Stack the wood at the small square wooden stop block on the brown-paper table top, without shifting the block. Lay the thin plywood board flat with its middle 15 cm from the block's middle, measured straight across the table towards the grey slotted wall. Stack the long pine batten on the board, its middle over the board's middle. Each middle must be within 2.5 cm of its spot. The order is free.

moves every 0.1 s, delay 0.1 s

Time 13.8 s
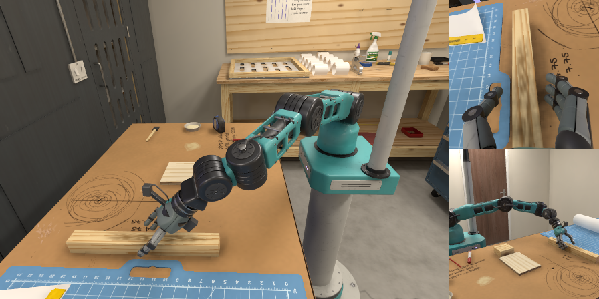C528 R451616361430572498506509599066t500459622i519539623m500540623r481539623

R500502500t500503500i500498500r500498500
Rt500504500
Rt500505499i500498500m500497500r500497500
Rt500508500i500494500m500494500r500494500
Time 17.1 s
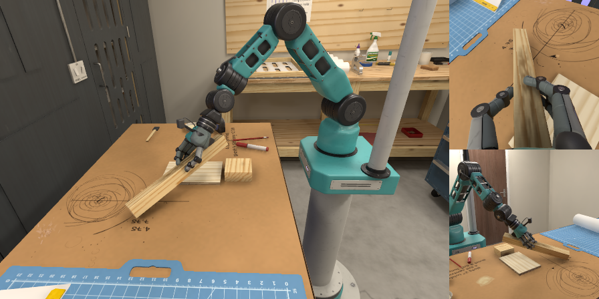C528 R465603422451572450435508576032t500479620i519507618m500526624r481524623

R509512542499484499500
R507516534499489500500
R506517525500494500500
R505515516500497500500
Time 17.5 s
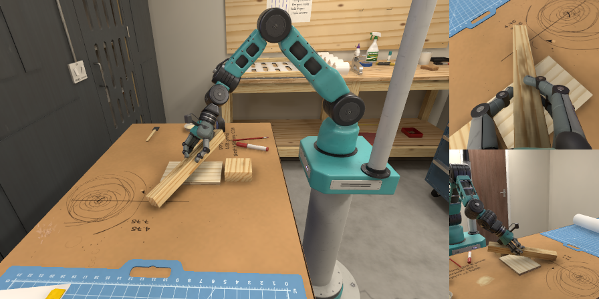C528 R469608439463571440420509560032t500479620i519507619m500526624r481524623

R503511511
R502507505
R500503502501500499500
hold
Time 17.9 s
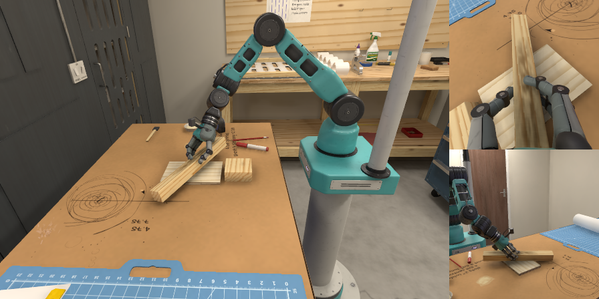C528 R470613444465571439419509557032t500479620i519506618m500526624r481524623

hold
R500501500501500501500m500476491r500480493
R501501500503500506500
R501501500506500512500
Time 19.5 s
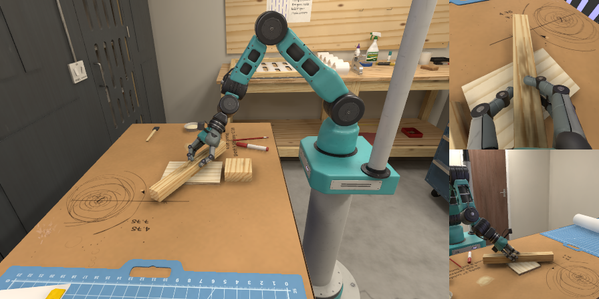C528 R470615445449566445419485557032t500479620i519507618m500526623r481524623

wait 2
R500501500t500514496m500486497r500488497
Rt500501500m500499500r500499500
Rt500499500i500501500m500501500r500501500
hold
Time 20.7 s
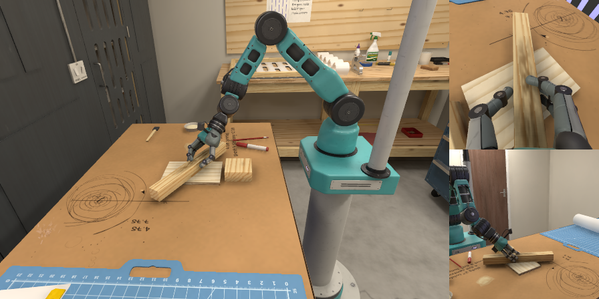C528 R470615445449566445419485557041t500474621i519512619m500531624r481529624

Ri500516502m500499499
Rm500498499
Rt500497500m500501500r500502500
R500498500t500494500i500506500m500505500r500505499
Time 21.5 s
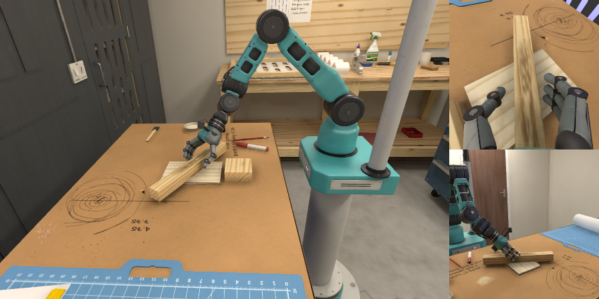C528 R471612445449566445419485557062t500461622i519538623m500539623r481538623

R507465508
R513460510500502499500
R520459511500505496500
R526463512500509493500
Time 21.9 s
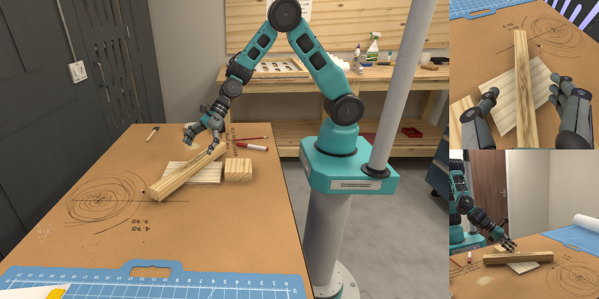C528 R474598448449567446420485558078t500453622i519546623m500546623r481546623

R531468513500512491500
R534473513501513490500
R532478512501512491500
R528482510501510492500
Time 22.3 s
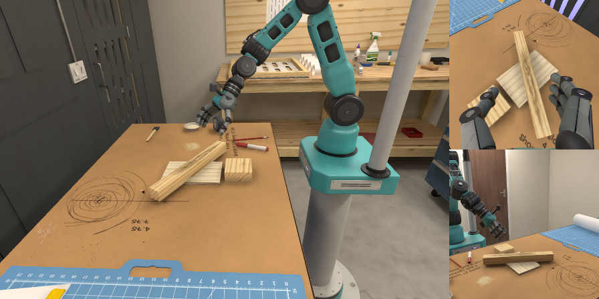C528 R485586453449572453427493568079t500452622i519546623m500546623r481547623

R522486509500507494500
R517490506500504496500
R511494504500502498500
R505497502500501499500
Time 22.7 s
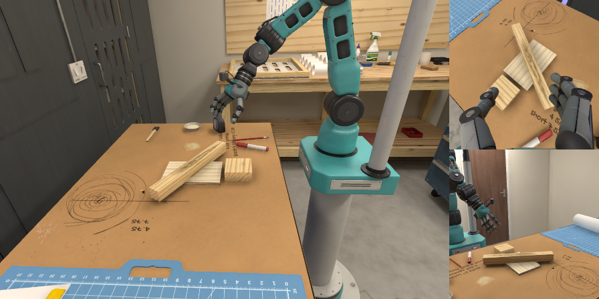C528 R497578458451577460437500577079t500452622i519546623m500546623r481547623

R501499501
hold
hold
hold
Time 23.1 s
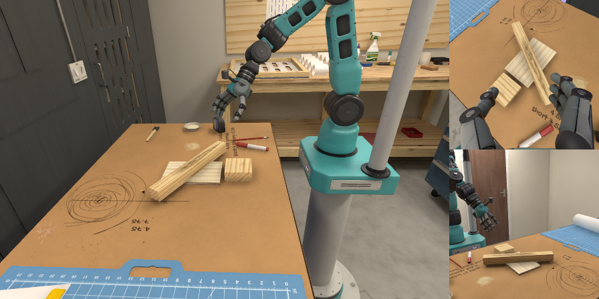C528 R498577458451578461437500578079t500452622i519546623m500546623r481547623

hold
hold
hold
hold
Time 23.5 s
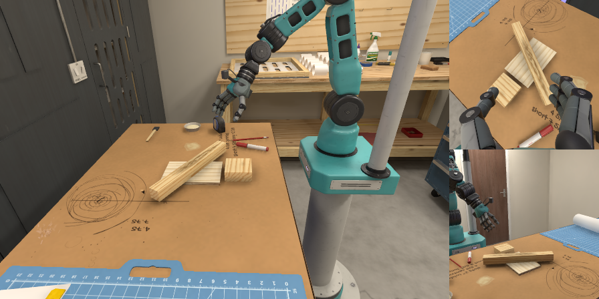C528 R498577458451578460437500578079t500452622i519546623m500546623r481547623

hold
hold
hold
hold
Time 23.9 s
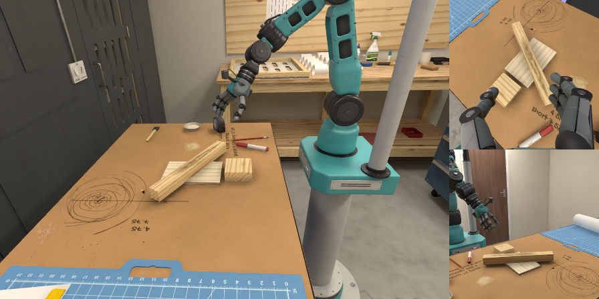C528 R498577458451578460437500578079t500452622i519546623m500546623r481547623

done
